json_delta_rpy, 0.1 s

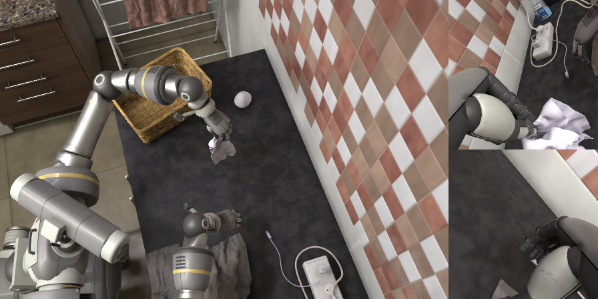R 718 58 121, 0 0 -100, 93 38 0, 56, tips 13 5 105, 18 74 106, 3 74 106, -11 74 103, -23 76 91. L 726 282 288, 5 -6 -100, -70 71 -8, 0, tips 11 -33 106, 16 -43 106, 4 -41 106, -11 -38 102, -23 -40 92. Camera 708 -334 1529, 2 42 -91, 99 -10 -2

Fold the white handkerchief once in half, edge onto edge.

{"left": {"position": {"x": -6.5, "y": 18.0, "z": 0.2}, "rotation": {"roll": 0.1, "pitch": 0.1, "yaw": 4.2}}}
